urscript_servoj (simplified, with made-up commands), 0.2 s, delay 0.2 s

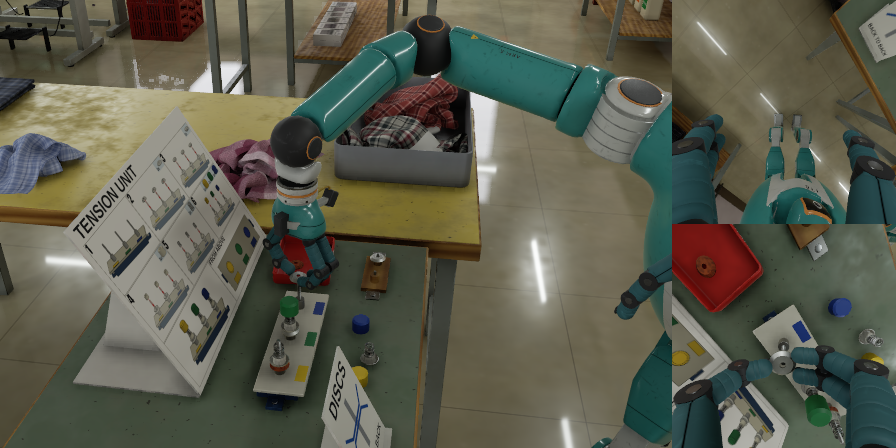R joints 110 96 -96 87 105 -75 -90, 509 -486 86, 0 0 -100, -22 98 0, 18, tips 0 -20 130, 12 15 131, -12 16 131. L joints 133 56 -71 104 -65 100 -9, 435 63 284, 0 0 -100, 0 -100 0, 126, tips 0 75 145, 12 -74 147, -12 -74 147. Torso joints 383. Camera 1033 243 734, -54 -66 -52, -77 63 0
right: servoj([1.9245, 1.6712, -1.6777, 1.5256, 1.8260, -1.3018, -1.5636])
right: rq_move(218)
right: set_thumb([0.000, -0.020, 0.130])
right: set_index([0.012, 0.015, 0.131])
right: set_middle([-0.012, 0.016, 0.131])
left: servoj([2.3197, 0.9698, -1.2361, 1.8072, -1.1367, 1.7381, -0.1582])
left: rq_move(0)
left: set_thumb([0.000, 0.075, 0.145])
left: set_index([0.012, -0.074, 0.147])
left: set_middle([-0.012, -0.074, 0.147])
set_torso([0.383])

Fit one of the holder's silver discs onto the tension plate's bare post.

right: servoj([1.9080, 1.6665, -1.6801, 1.5259, 1.8242, -1.2817, -1.5632])
right: rq_move(248)
right: set_thumb([0.000, -0.015, 0.127])
right: set_index([0.012, 0.011, 0.129])
right: set_middle([-0.012, 0.010, 0.128])
